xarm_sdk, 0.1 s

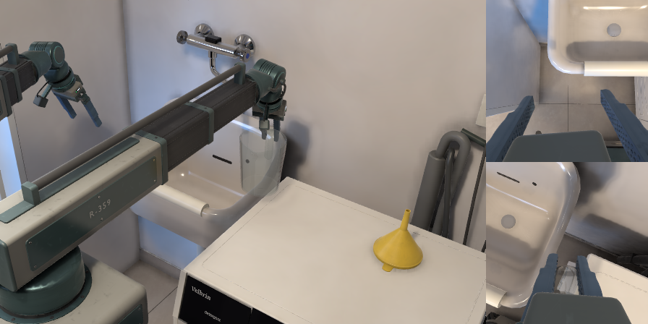R 838 -111 984, 40 14 -91, 32 -95 -1, 22. L 605 350 984, 42 4 -91, 9 -100 0, 80. Camera -307 -746 1718, 72 45 -53, 55 -83 4
right.set_servo_cartesian([838.2, -110.8, 984.3, -179.4, -25.1, 18.4])
right.set_gripper_position(232)
left.set_servo_cartesian([605.4, 349.8, 983.8, 179.9, -24.7, 5.4])
left.set_gripper_position(850)

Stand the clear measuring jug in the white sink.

right.set_servo_cartesian([833.9, -55.1, 984.0, -179.8, -24.9, 22.0])
right.set_gripper_position(0)
left.set_servo_cartesian([605.3, 349.8, 983.7, 179.9, -24.8, 5.4])
